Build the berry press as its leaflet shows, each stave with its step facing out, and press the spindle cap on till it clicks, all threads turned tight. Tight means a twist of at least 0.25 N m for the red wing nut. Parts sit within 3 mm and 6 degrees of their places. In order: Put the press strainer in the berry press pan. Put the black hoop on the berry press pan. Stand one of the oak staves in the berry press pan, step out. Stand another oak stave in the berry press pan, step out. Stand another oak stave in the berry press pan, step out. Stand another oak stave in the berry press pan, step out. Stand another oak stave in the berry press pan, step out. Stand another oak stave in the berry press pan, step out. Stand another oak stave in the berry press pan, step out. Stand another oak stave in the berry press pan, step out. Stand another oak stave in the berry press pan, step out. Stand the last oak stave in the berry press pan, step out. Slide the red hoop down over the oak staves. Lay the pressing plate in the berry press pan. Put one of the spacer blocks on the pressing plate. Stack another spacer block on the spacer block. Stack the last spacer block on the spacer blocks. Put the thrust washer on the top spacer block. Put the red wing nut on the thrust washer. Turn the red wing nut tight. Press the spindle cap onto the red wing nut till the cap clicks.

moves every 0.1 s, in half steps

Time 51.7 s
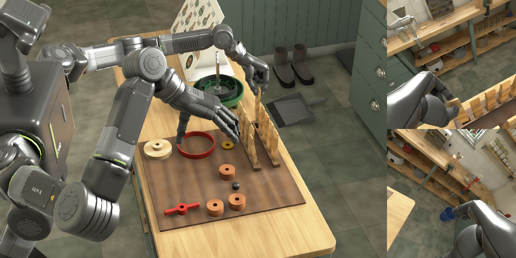C538 R498717511507600494600493505096t515488623i521606624m504606625r487607622l472604602e440715454 L542804676505595469401500484000t515462623i517444625m506456569r490460561l479460555e438765684

Lm500500497r500500497l500500498
hold
L493484504500488500500t502491497m500500497r500499497l500499498
L487470513500472500500e479482522
L480462524502452499500m500500497l500499498
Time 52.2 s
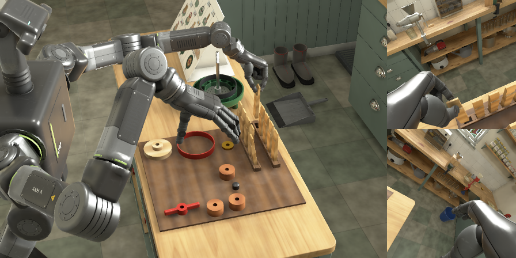C538 R498717511507600494600493505096t515488623i521606624m504606625r487607622l472604602e440715454 L541801678509595470404500472000t515462623i517444625m506456565r490459557l478459552e436764686

L476462529502438499500r499499499
L472468531500430500500
L471472534500428500500
L469476538500428500500m500499499r500498499l500499500
L467478539500428500500
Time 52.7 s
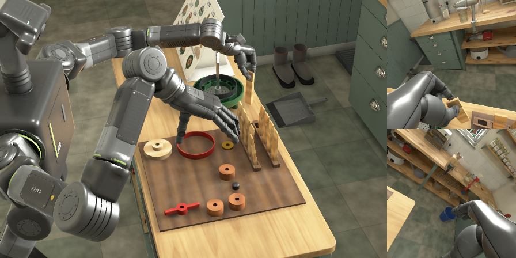C538 R498717511507600494600493505096t515488623i521606624m504606625r487607622l472604602e440715454 L535794688525595481437501422000t516462624i517444625m507455563r490457556l478458551e430761691

L466482540500428500500
L463484543503428501500
L462488545501428502500
L462492545501428502500
L463496543501428502500
